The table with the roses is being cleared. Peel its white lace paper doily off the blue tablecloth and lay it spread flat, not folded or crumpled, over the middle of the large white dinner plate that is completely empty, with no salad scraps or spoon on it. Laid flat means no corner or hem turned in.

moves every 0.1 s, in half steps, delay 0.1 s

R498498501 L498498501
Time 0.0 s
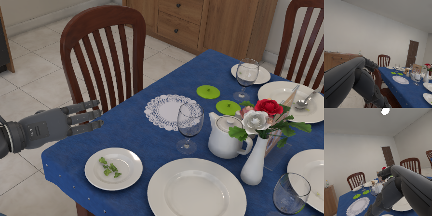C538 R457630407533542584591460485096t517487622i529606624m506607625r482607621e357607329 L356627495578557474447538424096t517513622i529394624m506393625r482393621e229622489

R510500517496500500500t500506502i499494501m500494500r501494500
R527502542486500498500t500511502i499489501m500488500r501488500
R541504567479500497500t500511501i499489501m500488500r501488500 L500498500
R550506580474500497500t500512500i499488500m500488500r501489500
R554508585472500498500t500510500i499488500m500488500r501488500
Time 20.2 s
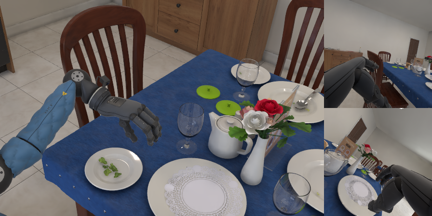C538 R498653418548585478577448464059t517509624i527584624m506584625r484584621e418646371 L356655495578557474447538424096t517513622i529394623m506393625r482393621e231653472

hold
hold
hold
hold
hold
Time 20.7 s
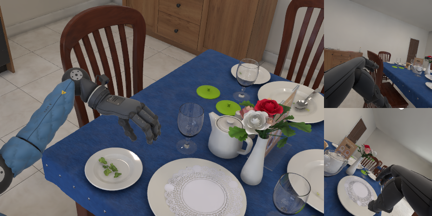C538 R498653418548585478577447464059t517509624i527584624m506584625r484584621e418646371 L356655495578557474447538424096t517513622i529394623m506393625r482393621e231653472

hold
hold
hold
hold
hold
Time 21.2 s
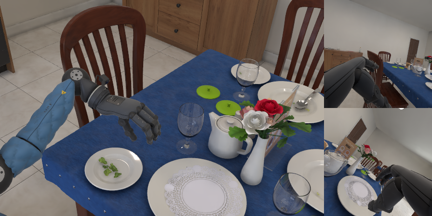C538 R498653418548585478577447464059t517509624i527584624m506584625r484584621e418646371 L356655495578557474447538424096t517513622i529394623m506393625r482393621e231653472

done
